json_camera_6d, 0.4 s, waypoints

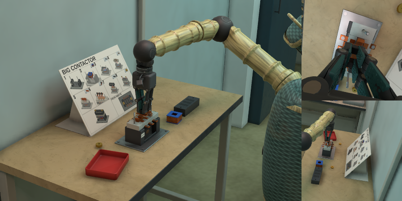R -27 26 1908, -2 92 40, -86 -21 46, 13. Camera 937, 1 -92 -40
{"arm": {"position": [-0.027, 0.026, 1.908], "rotation": [-0.505, 0.336, -0.795, -0.863, -0.213, 0.458], "gripper": 0.013}}

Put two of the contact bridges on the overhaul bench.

{"arm": {"position": [0.028, 0.073, 1.865], "rotation": [-0.504, 0.338, -0.795, -0.864, -0.210, 0.458], "gripper": 0.000}}
